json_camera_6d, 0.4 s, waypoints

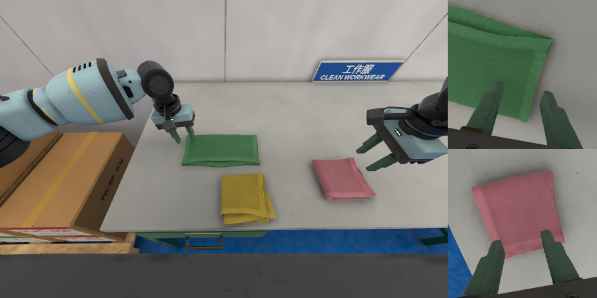R 376 24 396, 0 55 84, -1 -84 55, 42. L -132 -36 523, 14 61 78, -99 10 11, 42. Base. Head 0 52. Camera 1267, 0 -62 -79
{"right": {"position": [0.376, 0.024, 0.396], "rotation": [-1.000, 0.006, 0.000, -0.005, -0.838, 0.546], "gripper": 0.042}, "left": {"position": [-0.132, -0.036, 0.523], "rotation": [0.012, 0.785, -0.619, -0.989, 0.098, 0.106], "gripper": 0.042}, "base": [0.000, 0.000, 0.000], "head": [0.000, 0.908]}

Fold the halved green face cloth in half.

{"right": {"position": [0.376, 0.024, 0.396], "rotation": [-1.000, 0.006, 0.000, -0.005, -0.838, 0.546], "gripper": 0.042}, "left": {"position": [-0.131, -0.006, 0.576], "rotation": [0.020, 0.790, -0.613, -0.988, 0.109, 0.108], "gripper": 0.042}, "base": [0.000, 0.000, 0.000], "head": [0.000, 0.908]}
